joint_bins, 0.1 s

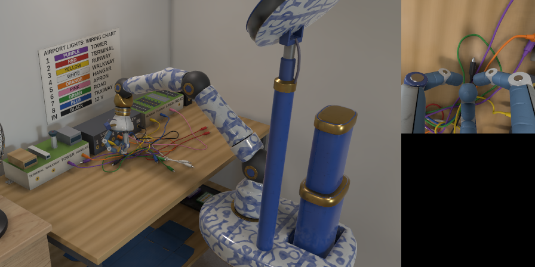R joints 0 44 3 68 15 74 19, 607 84 44, -10 28 -95, 92 -35 -20, 21, tips 0 -18 133, 15 9 132, 18 -10 95. Torso joints 393. Base. Camera -513 1217 960, 49 -74 -46, -82 -57 4

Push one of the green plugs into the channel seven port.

127 129 129 131 131 123 132 37 128 128 128 128 128 128 128 128 128 128 128 128 128
